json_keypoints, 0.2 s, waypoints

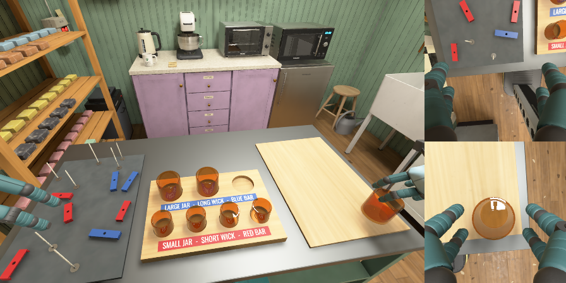R 441 -512 122, 38 0 -93, 2 -100 0, 76, tips 19 -46 131, 19 46 131, -19 46 131, -19 -46 131. L 322 319 266, 21 0 -98, 0 -100 0, 112, tips 19 66 131, 19 -66 131, -19 -66 131, -19 66 131. Base. Camera 138 -4 548, 78 -3 -62, -4 -100 0
{"right": {"points": [396.0, -512.2, 232.7, 440.3, -463.5, 121.5, 442.0, -559.7, 121.7], "thumb": [19.0, -46.5, 130.5], "index": [18.6, 45.9, 130.9], "middle": [-18.6, 46.4, 131.1], "ring": [-18.6, -46.4, 131.1]}, "left": {"points": [296.6, 319.5, 383.4, 321.5, 253.4, 266.1, 322.0, 385.1, 266.0], "thumb": [18.6, 66.1, 131.0], "index": [18.6, -66.1, 131.0], "middle": [-18.6, -66.1, 131.0], "ring": [-18.6, 66.1, 131.0]}, "base": [0.0, 0.0, 0.000]}

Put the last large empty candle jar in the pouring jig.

{"right": {"points": [395.9, -511.6, 225.9, 440.3, -462.9, 114.7, 442.1, -559.1, 114.9], "thumb": [19.1, -46.3, 130.5], "index": [18.6, 46.8, 130.8], "middle": [-18.6, 46.8, 130.9], "ring": [-18.6, -46.5, 130.9]}, "base": [-0.2, 0.2, 0.000]}
